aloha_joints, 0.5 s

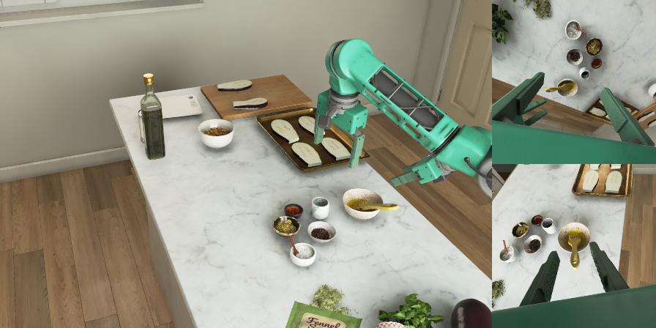R joints -65 -24 52 65 128 72 26, 339 218 174, 65 29 -70, 44 -90 4, 54. L joints 35 -45 84 77 126 149 -165, 334 432 306, 12 -6 -99, 95 31 9, 104. Torso joints 543. Base. Camera -579 1033 960, 78 -31 -55, -36 -93 2
[0.604, -0.779, 1.469, 1.349, 2.204, 2.600, -2.875, 1.00, -1.130, -0.410, 0.913, 1.143, 2.229, 1.252, 0.446, 0.52, 0.543, 0.000, 0.000, 0.000]

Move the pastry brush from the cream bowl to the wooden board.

[0.605, -0.778, 1.469, 1.348, 2.205, 2.600, -2.876, 1.00, -1.182, -0.366, 0.876, 1.110, 2.145, 1.284, 0.609, 0.52, 0.543, 0.000, 0.000, 0.000]
